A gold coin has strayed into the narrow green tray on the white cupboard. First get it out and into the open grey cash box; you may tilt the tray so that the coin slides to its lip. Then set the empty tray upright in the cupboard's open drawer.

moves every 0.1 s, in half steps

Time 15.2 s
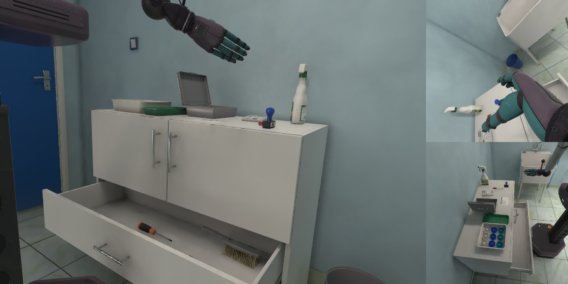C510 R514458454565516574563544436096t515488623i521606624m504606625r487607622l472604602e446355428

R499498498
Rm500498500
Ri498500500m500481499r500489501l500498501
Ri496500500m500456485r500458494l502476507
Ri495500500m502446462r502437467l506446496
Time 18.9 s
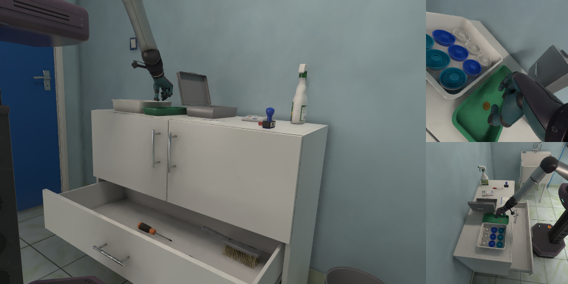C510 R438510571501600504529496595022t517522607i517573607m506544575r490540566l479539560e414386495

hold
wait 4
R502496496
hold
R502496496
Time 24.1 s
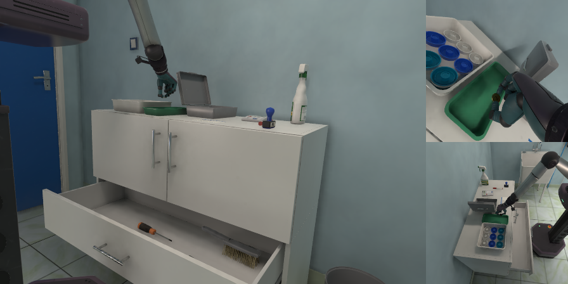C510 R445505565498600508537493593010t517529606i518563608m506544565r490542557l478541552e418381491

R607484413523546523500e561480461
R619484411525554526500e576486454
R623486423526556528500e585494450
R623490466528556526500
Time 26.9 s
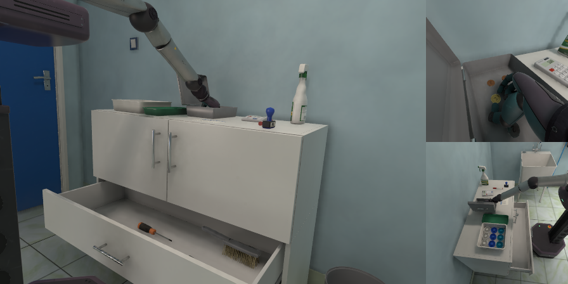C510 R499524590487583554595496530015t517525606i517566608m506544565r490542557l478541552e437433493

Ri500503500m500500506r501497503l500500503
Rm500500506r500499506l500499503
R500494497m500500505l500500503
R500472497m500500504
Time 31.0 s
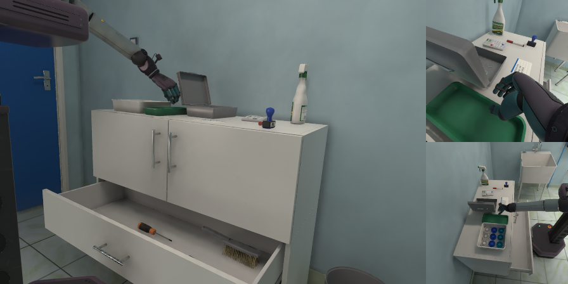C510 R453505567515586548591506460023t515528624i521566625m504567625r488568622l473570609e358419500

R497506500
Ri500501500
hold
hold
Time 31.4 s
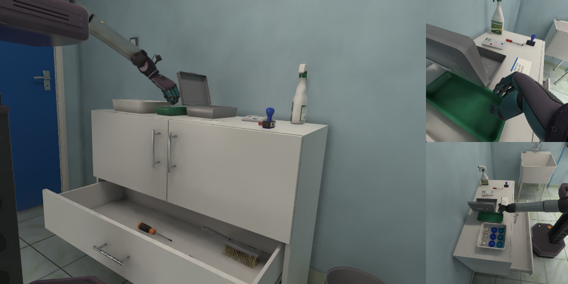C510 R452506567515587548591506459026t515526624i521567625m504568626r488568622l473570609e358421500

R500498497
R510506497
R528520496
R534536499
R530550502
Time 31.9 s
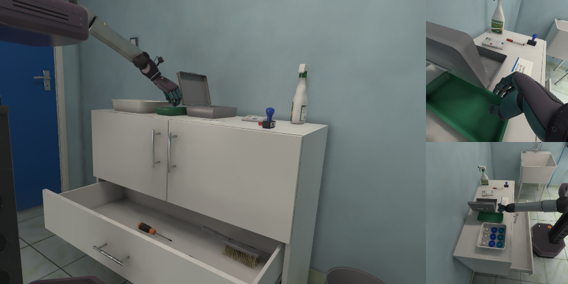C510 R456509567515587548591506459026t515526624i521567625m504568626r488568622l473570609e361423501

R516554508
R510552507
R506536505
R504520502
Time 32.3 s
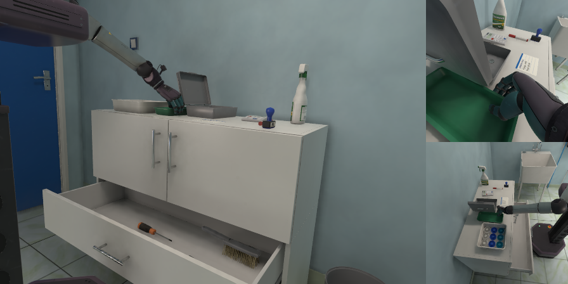C510 R458518568515587548591506459026t515526624i521567625m504568626r488568622l473570609e365430502

hold
hold
hold
R509498498t500505500i500495500m500494500r500495500l500495500
R514498499
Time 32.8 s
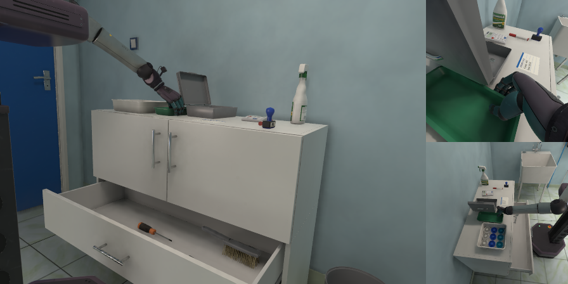C510 R458519569515587548591506459026t515526624i521567625m504568626r488568622l473570609e366431502

R514498499t500505500i500495500m500494500r500494500l500495500
R509498498t500504500i500495500m500494500r500494500l500495500
Rt500504500i500495500m500494500r500494500l500495500
Rt500504500i500494500m500494499r500494500l500495500
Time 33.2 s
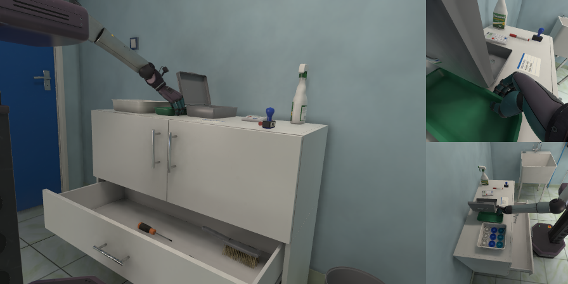C510 R460519569515587548591506459010t515533624i521559626m504558626r488559622l472562609e367431502

Rt500504500i500494500m500494499r500494500l500494500
Rt500505500i500494500m500494500r500494500l500494500
Rt500505500i500495500m500496500l500494500
Rt500501499i500498499m500501500r500494499l500494500
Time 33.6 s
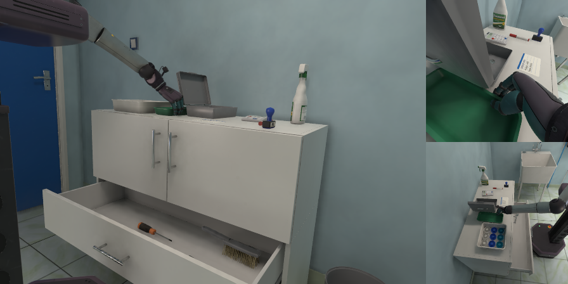C510 R460519569515587548591506459001t515537625i521554626m504552626r488553622l472555609e367431502

Rt501513495i499492496m500498498l500495500
R498498497t502524489i499486493m500495496r500497500
R482494493t504533484i499484492m501493496
R463488488t504531485i498485492r501495498
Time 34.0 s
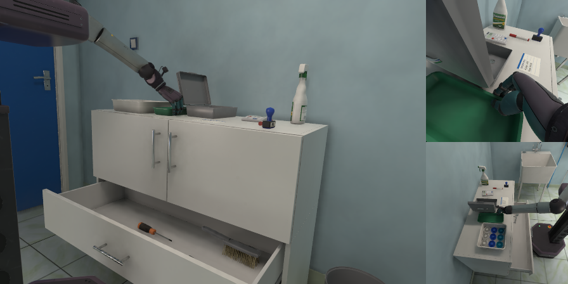C510 R460519569515587548591506459000t515539624i520552626m504551624r487549622l472550609e366431502

R447484467i499482492m501492497r501493497l501499500
R440486445i501480491
R440488422t502529486r501496498
R440490412t501530485i496481491
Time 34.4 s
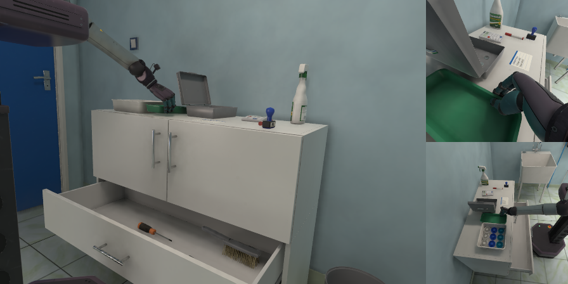C510 R451517563515587548591506459000t518540624i523553626m505550624r487546621l473549610e356426499

R441492407
R442492405
R442486405
R444478407
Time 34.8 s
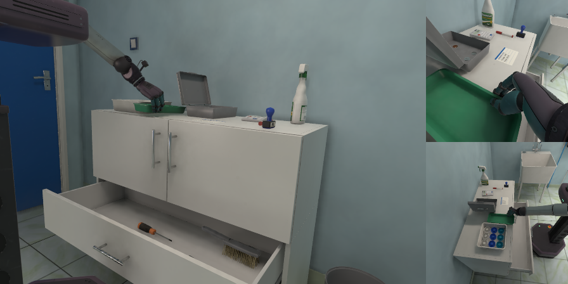C510 R440515545515587548591507459000t518540624i522553626m505550624r488546621l473549609e344419492

R448460416t500529486
R454446427
R465440441
R473448455
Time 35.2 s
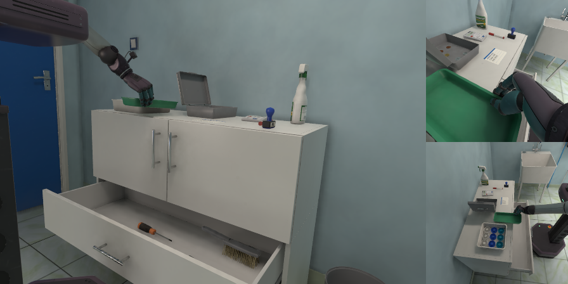C510 R431507533515587548591506460000t517540624i522553626m505550624r488546621l473549609e335408484

R485466471
hold
hold
hold
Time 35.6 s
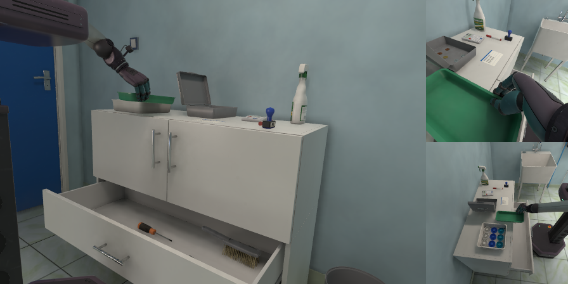C510 R429503529515587548591506459000t517540624i522553626m505550624r488546621l473549609e333404481

R514494472503482500500
R526488442503464500500t499529486r501496498
R538480418503448500500
R539478412503440500500
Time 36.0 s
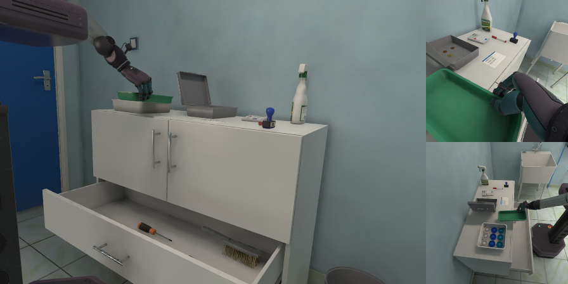C510 R432502524509586549595507471000t517540624i522553626m505550624r488546621l473549609e348389487

R531476418504436499500
R521478426506434501500e672448524
R510482437504432502500e639482520
R500488447504434502500e617502518
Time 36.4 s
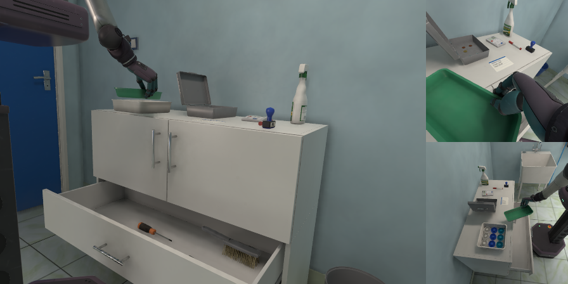C510 R437499510491586550599506508000t517540624i522553626m505550624r488546621l473549609e379376492

R486494463504434502500e593514516
R475498477504434502500e569520515
R459502496504434502500t498529486e544522514
R447506513503434500500e520522513
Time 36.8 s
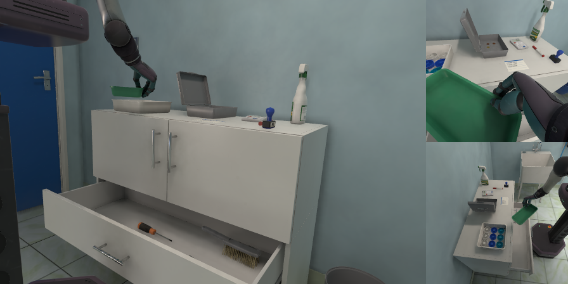C510 R432498504469585543586506550000t517539624i522553626m505550624r488546621l473549609e392379494

R432512532503434500500e500520513
R420522547503434500500e484524515
R411540555503436500500e476540521
R413564557503438500500e475564530
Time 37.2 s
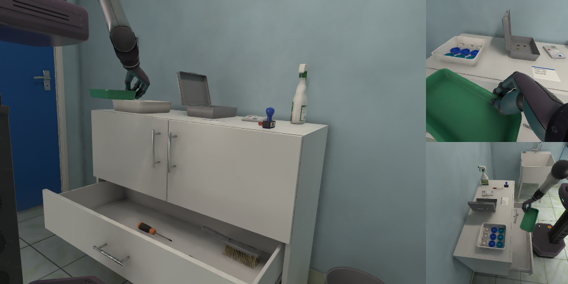C510 R418502511455584529560505579000t517539624i522553626m505550624r488546621l473549609e390383497

R428596548503450500500e485596539
R450624536501464502500e499622544
R475642520501480502500e512640541
R490652507e520648533
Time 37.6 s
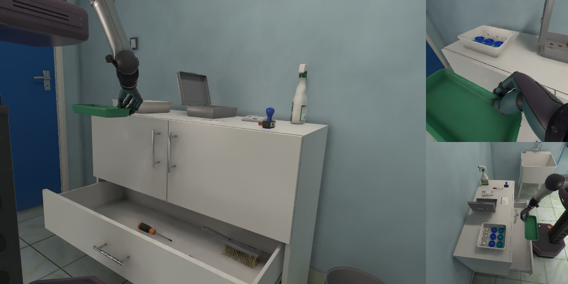C510 R408521518449584517539505592000t517539624i522553626m505550624r488546621l473549609e389402504

R500654500e526650520
R503654500
R503654500e526642498
R503654500e523642487
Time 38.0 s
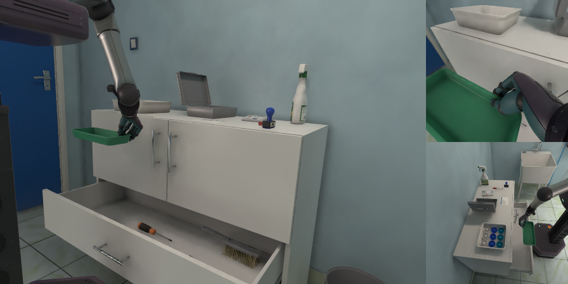C510 R408545519448584517537505593000t517539624i522553626m505550624r488546621l473549609e394428506

R504652499e521636479
R504642499t497529486i497480490e521626471
R502618499e517604469
R502588499
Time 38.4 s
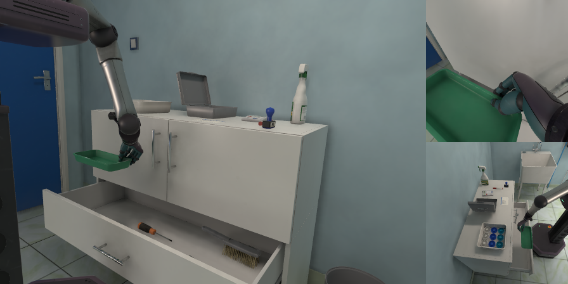C510 R408573519448584517537505593000t516539624i521552626m505550624r488546621l473549609e398450502

R502550499
hold
hold
hold
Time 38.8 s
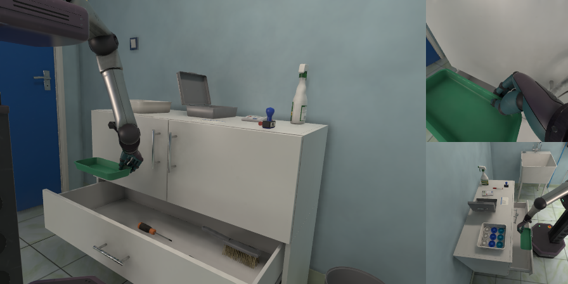C510 R408580519449584517538505592000t516539624i520552626m505550624r488546621l473549609e399456500

hold
R499502498
R499510498e497510500
R500520497e498522501
R502530499e498532501
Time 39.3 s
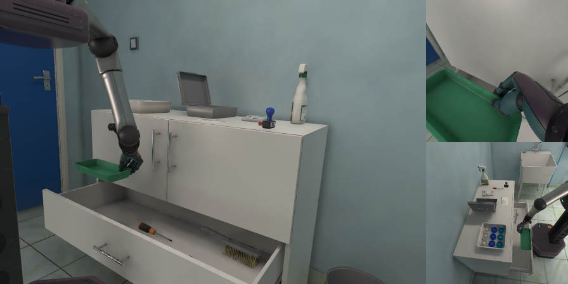C510 R408582519449584517538505592000t516539624i520552626m505550624r488546621l473549609e398457500

R502538499e498540501
R502548499e500548500
R500558497e502558499
R500566497e504564495
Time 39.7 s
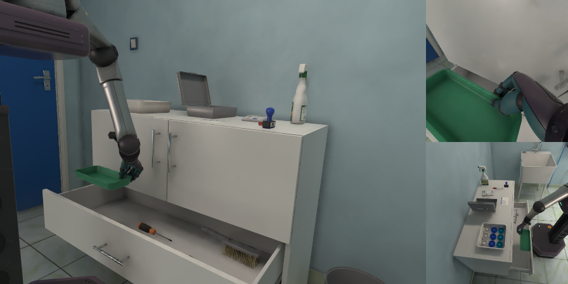C510 R408591519449584517538505592000t516539624i520552626m505550624r488546621l473549609e398466500

R499558498e503558498
R500554497e502554499
R502550499e500552500
R502552499e500552500
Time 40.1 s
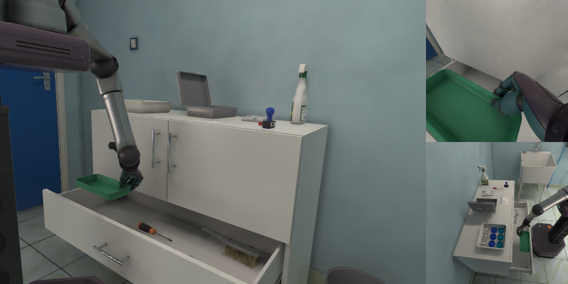C510 R408601519449584517538505592000t516539624i520552626m505550624r488546621l473549609e399476499

R500548500e498550501
R499550498e500550500
R499548498e500548500
R500548497t497528486i499481491m500493496e500548500
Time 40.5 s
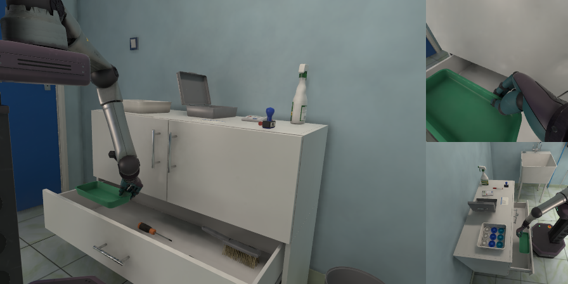C510 R408610519449584517538505592000t516539624i520552626m505550624r488546621l473549609e399485499

R502546499e501548502
R502550499e501550502
R502552499e500554500
R500552497e500552500
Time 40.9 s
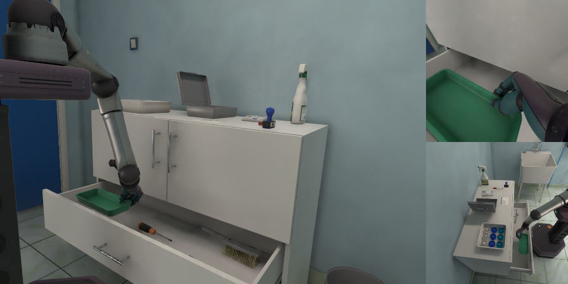C510 R408619519449584517538505592000t516539624i520552626m504549624r488546621l473549609e399494499

R500548497e498550501
R500550500e500550500
R500548500e500550500
R500550500e502552499
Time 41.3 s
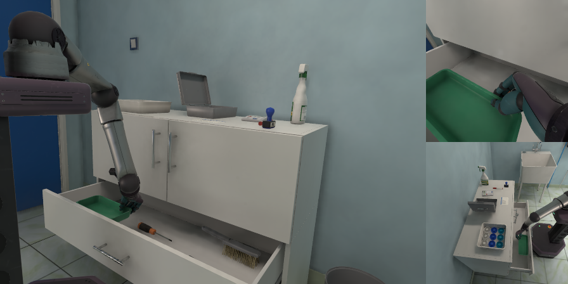C510 R408628519449584517538505592000t516539624i520552626m504549624r488546621l473549609e399503499

R500548497e500548500
R500548497e500550500
R502548499e500550500
R500548500e500548500
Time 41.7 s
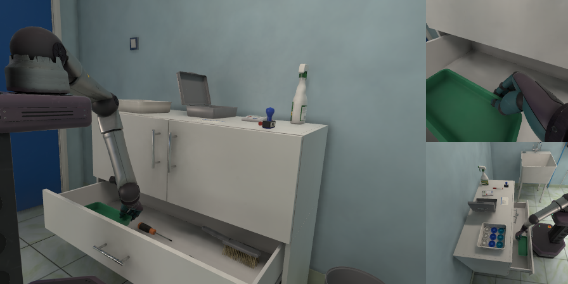C510 R408635519449584517538505592000t516539624i520552626m504549624r488546621l473549609e399511499

R500546500e501546502
R499548498e501550502
R502552499e500554500
R500552497e500554500
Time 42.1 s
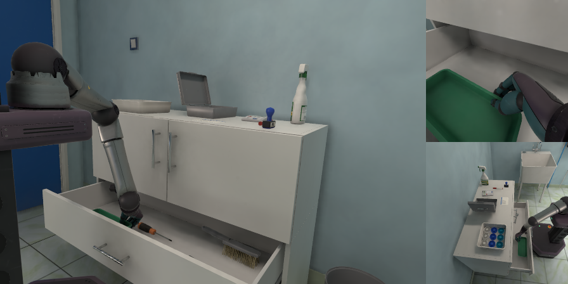C510 R408645519449584517538505592000t516539624i520552626m504549624r488546621l473549609e399520499

R502550499e500552500
R500544500e500546503
R500536500e496538505
R499526498e498530504
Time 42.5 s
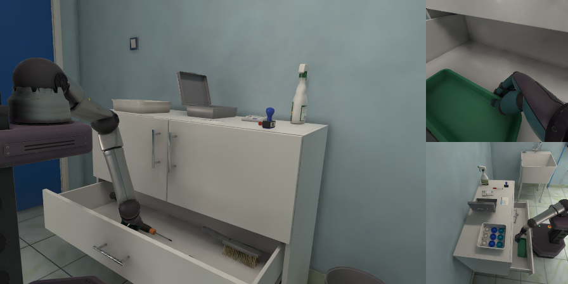C510 R408653519449584517538505592000t516539624i520552626m504549624r488546621l473549609e398528500

R500516497
hold
hold
hold
hold
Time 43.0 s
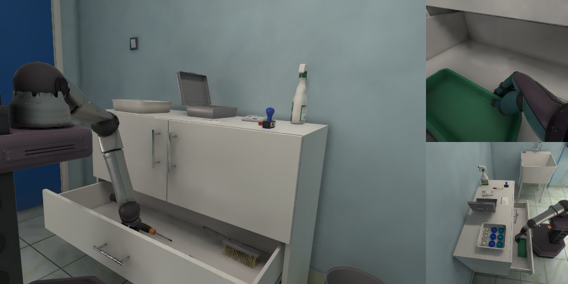C510 R408654519449584517538505592000t516539624i520552626m504549624r488546621l473549609e398531500

Rt497516494i500489496m500497498r500498499
Rt500502500i500499500m500499500r500499500
Rt500498500i500502500m500502500r500502500l500502500
Rt500496500i500506501m500504500r500503500l500504500
Rt499492500i500510500m500507499r500513500l500510500
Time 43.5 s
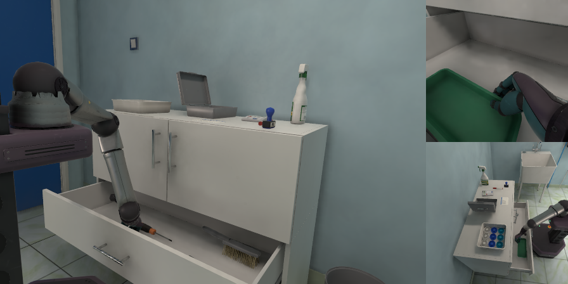C510 R408654519448584517538505592005t516536624i520557627m504553624r488549621l473552609e398531500

Rt499479500i500520499m500523501r499529502l500525500
Rt499484500i500516499m500520501r500523501l499520501
Ri500511499m500514501r500517500l500512500
Rm500505501r500511499l500507499
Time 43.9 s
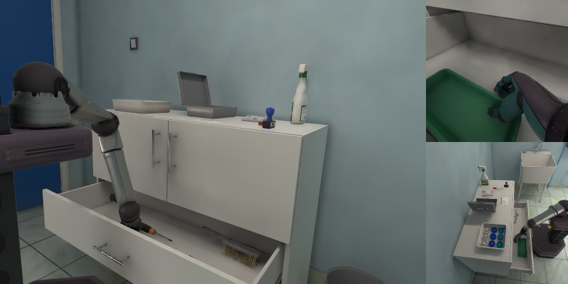C510 R408654519449584517538505592041t515519624i520575625m504574625r488572621l472573610e398530500

Rm500502500r500509500
Rr500508500
hold
Rr499504501
Rr499502501
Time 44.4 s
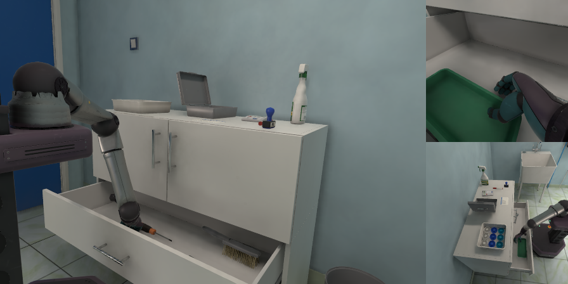C510 R408654519449584517538504592043t515518624i520575625m504575625r488579621l472578609e398531500

Rr499501501
R500500500r499500501
hold
Rr498500501
R499500498r499500501
Rr499499501
R499486496
R498458494
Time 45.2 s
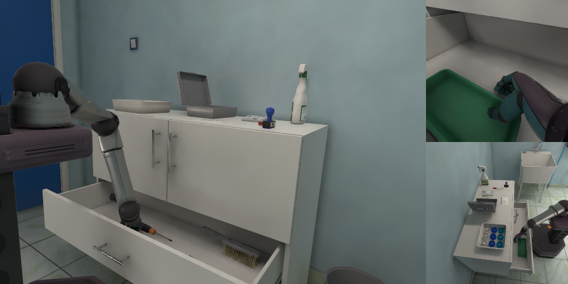C510 R408653519449584517538504592043t515518624i520575625m504575625r487577622l472578609e398530500

R496420495r500499500
R495390494e478406530
R493370490r501499499e472388529
R492358486e470378523
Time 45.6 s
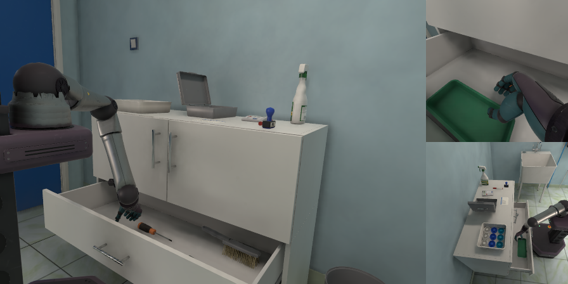C510 R408638518449584517538504592043t515518624i520575625m504575625r487576622l472578609e395516504

R491350485e472366516
R491348485
R491360485
R492386486e482394493
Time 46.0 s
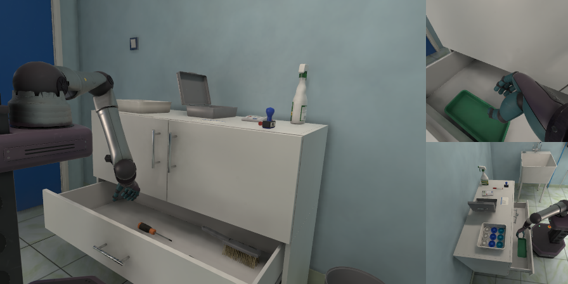C510 R406610516449584517538504592043t515518624i520576625m504575625r488576621l472578609e391493506

R494420489e484426492
R495456494
hold
hold
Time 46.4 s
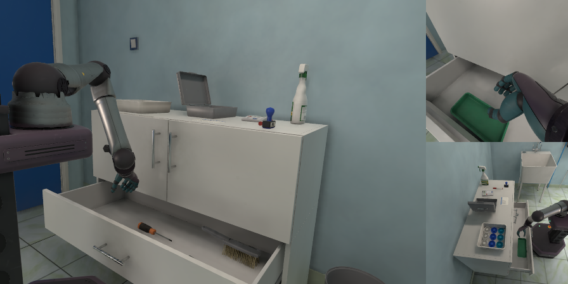C510 R405602515449584517538505592043t515518624i520576625m504575625r488576621l472578609e389484505

hold
hold
hold
hold
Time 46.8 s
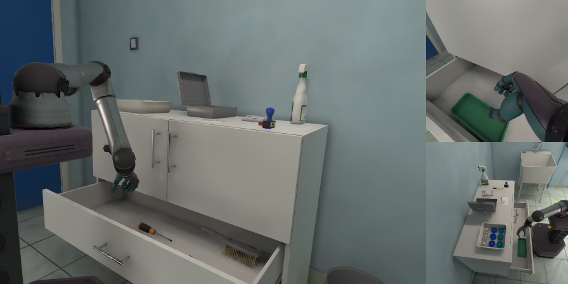C510 R405602515448584517538505592043t515518624i520576625m504575625r488576621l472578609e389484505

R500500500
hold
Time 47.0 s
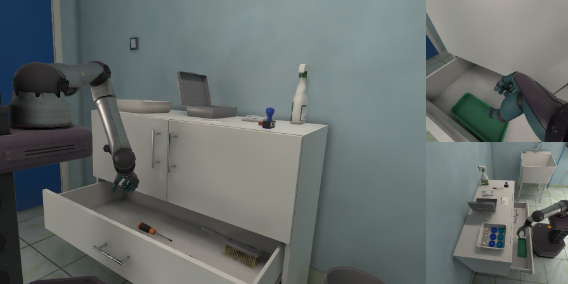C510 R405602515448584517538505592043t515518624i520576625m504575625r488576621l472578609e389484505

hold
hold
R502498499
done
